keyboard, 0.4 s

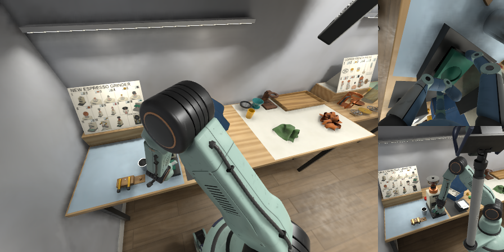R -128 710 318, -3 91 40, -24 -40 89, 86, tips 0 27 99, 55 29 149, -56 30 149. Base. Camera 1557, 0 72 69, 100 0 0

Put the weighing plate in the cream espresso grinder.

> a2 f3 s3 k2 x15
